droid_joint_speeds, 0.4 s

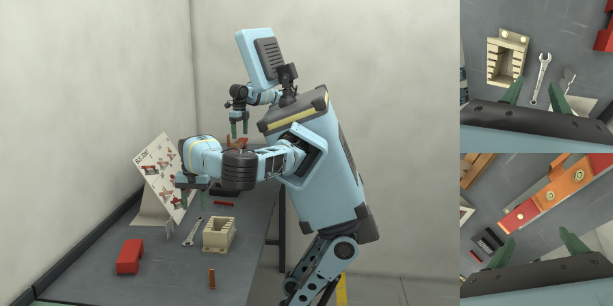R joints 132 78 -90 125 105 -103 69, 361 -367 204, 1 0 -100, -35 -94 0, 89. L joints 143 74 -117 128 -82 86 146, 374 335 131, 1 -1 -100, 100 6 1, 52. Torso joints 446. Base. Camera -72 1593 724, 23 -93 -29, -97 -23 -4

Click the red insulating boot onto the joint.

[0.00, 0.00, 0.00, -0.01, -0.01, 0.00, -0.01, 0.19, 0.02, 0.51, 0.10, -0.14, -0.10, 0.31, -0.43, 0.39, 0.000, 0.000, 0.000, 0.000]
